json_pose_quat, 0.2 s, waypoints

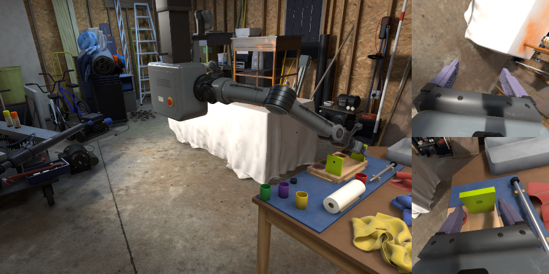R 522 -699 88, 85 -3 -53, -3 -100 0, 78. L 641 302 196, 58 5 -81, 80 14 59, 94. Base. Camera -733 -1160 613, 57 74 -35, 78 -62 -4
{"right": {"position": [0.522, -0.699, 0.088], "rotation": [0.008, 0.875, -0.012, 0.484], "gripper": 0.078}, "left": {"position": [0.641, 0.302, 0.196], "rotation": [0.215, 0.618, 0.723, 0.221], "gripper": 0.094}, "base": [0.000, 0.000, 0.000]}

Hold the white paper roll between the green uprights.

{"right": {"position": [0.502, -0.698, 0.114], "rotation": [0.007, 0.875, -0.012, 0.484]}, "left": {"position": [0.640, 0.301, 0.195]}}
